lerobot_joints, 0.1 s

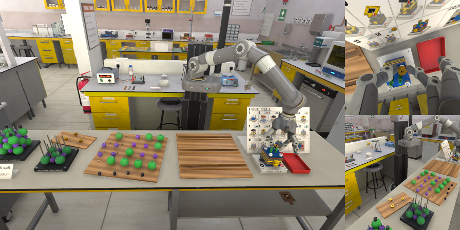R joints -51 59 -13 63 -5 69 -64, 565 492 123, -1 0 -100, 14 99 0, 19, tips 0 -23 175, 30 98 175, 0 20 177, -30 94 176. Torso joints 872. Base. Camera 1501 31 775, -86 -13 -49, -16 99 3
{"j1.pos": -51.0, "j2.pos": 59.4, "j3.pos": -13.1, "j4.pos": 63.4, "j5.pos": -5.2, "j6.pos": 69.0, "j7.pos": -64.2, "grip.pos": 13, "thumb_x.pos": 0.0, "thumb_y.pos": -22.8, "thumb_z.pos": 174.8, "index_x.pos": 30.3, "index_y.pos": 97.8, "index_z.pos": 175.4, "middle_x.pos": 0.0, "middle_y.pos": 19.6, "middle_z.pos": 176.9, "ring_x.pos": -30.3, "ring_y.pos": 94.2, "ring_z.pos": 176.2, "t1.pos": 872.4, "forward.pos": 0.0, "left.pos": 0.0, "turn_left.pos": 0.0}

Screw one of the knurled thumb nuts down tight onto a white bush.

{"j1.pos": -51.1, "j2.pos": 59.5, "j3.pos": -13.2, "j4.pos": 63.3, "j5.pos": -5.2, "j6.pos": 69.1, "j7.pos": -64.0, "grip.pos": 16, "thumb_x.pos": 0.0, "thumb_y.pos": -25.8, "thumb_z.pos": 174.8, "index_x.pos": 30.3, "index_y.pos": 97.4, "index_z.pos": 175.7, "middle_x.pos": 0.0, "middle_y.pos": 22.5, "middle_z.pos": 176.9, "ring_x.pos": -30.3, "ring_y.pos": 94.0, "ring_z.pos": 176.3, "t1.pos": 872.4, "forward.pos": 0.1, "left.pos": 0.0, "turn_left.pos": 0.0}
